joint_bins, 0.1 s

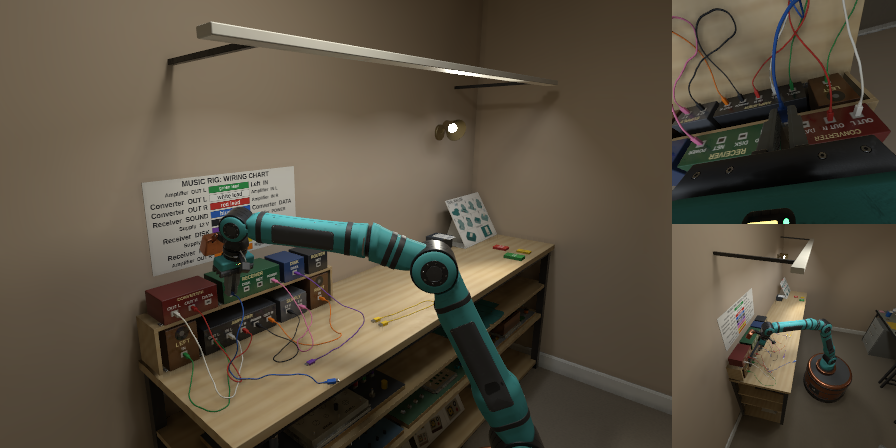R joints -25 21 64 -9 82 34, 847 321 240, 27 -5 -96, 17 99 0, 12. Camera -100 1122 733, 55 -80 -24, -82 -57 -1

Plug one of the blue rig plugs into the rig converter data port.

129 133 123 128 129 128 0
